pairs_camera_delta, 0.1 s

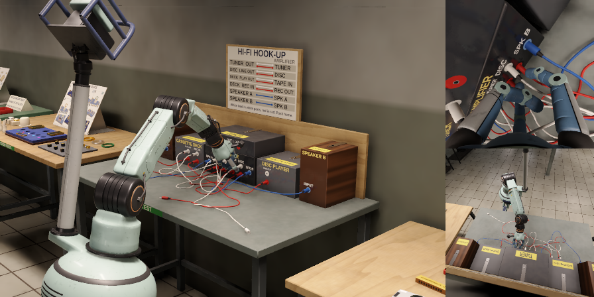R 51 76 2452, 47 64 61, -57 74 -35, 28, tips 0 28 100, 17 9 146, -16 10 146. Base. Camera 745, 0 -97 -24

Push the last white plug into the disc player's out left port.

position x=-2 y=-3 z=-2 grip=+1 thumb thumb_x=+0 thumb_y=+1 thumb_z=+2 index index_x=+0 index_y=+0 index_z=+0 middle middle_x=+0 middle_y=+0 middle_z=+0
